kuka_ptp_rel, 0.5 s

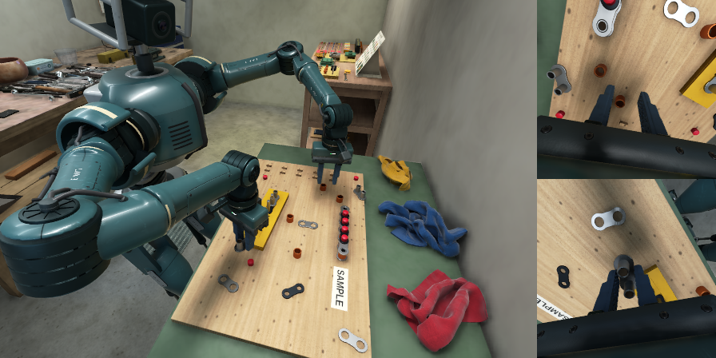R joints 110 56 -114 131 -87 78 10, 336 -201 942, 0 0 -100, -89 46 0, 23. L joints 107 22 -117 85 -71 72 -23, 507 97 944, 0 -1 -100, -98 -18 1, 35. Torso joints 383. Base. Camera 492 -609 1444, -19 78 -59, 97 24 1

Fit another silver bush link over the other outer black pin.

R: PTP_REL {A1 -0.41, A2 -15.89, A3 3.78, A4 -4.61, A5 4.15, A6 -1.70, A7 -1.66}
R: GRIP(0.0)
L: PTP_REL {A1 -7.05, A2 -7.06, A3 0.51, A4 -30.72, A5 3.83, A6 5.46, A7 -11.90}
SET_torso({t1 -0.8})
